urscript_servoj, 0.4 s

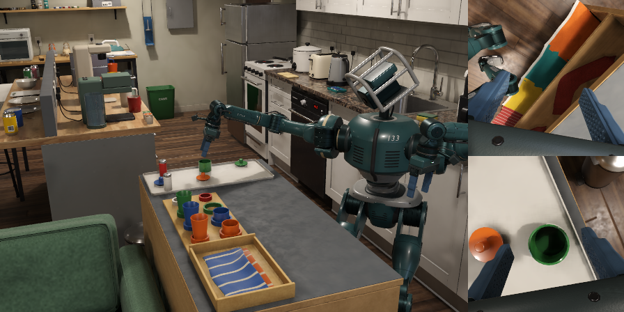R joints 97 119 -75 82 -102 91 15, 170 -757 97, 20 -28 -94, -81 -58 0, 79. L joints 130 54 -105 114 -62 90 -52, 388 204 163, 6 -10 -99, 93 -34 9, 80. Torso joints 267. Base. Camera 1986 420 811, -82 -46 -32, -48 88 -2
servoj([1.6904, 2.0749, -1.3111, 1.4383, -1.7757, 1.5857, 0.2676]) # right
rq_move(73) # right
servoj([2.2617, 0.9443, -1.8325, 1.9872, -1.0811, 1.5734, -0.9063]) # left
rq_move(69) # left
set_torso([0.267])
set_base([0.000, 0.000, 0.0000])

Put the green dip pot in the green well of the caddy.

servoj([1.6950, 2.0950, -1.3616, 1.4615, -1.7684, 1.5410, 0.2800]) # right
set_base([0.000, 0.000, -0.0001])
